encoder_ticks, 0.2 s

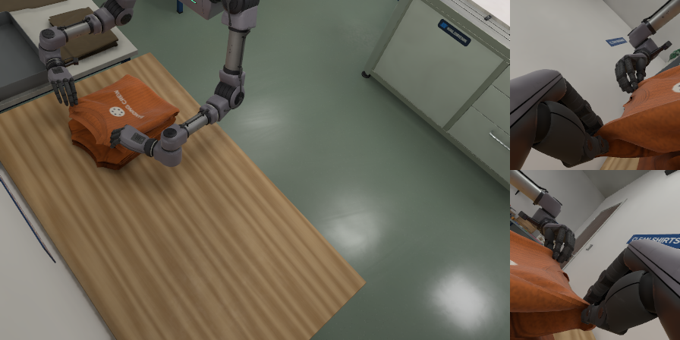R joints 11 14 87 95 -71 -86, 513 -121 152, 31 67 -68, 17 66 73, 0, tips 15 37 125, 21 52 126, 5 51 127, -11 47 121, -28 48 110. L joints 10 13 88 94 -71 -85, 513 119 153, 32 -66 -68, -16 67 -73, 0, tips 15 -37 125, 21 -51 126, 5 -51 126, -11 -47 121, -28 -48 110. Torso joints 559. Base. Camera 977 895 1362, -50 -24 -84, -63 76 16
2168,2204,3037,3128,1237,1075,0,15,37,125,21,52,126,5,51,127,-11,47,121,-28,48,110,2166,2200,3045,3119,1240,1078,0,15,-37,125,21,-51,126,5,-51,126,-11,-47,121,-28,-48,110,559,0,0,2048

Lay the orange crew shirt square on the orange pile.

2172,2203,3029,3125,1235,1074,1,19,70,110,19,33,117,5,38,121,-10,47,121,-29,49,110,2170,2199,3037,3118,1238,1078,0,19,-68,110,19,-34,118,5,-41,121,-10,-47,121,-29,-49,110,559,0,0,2048
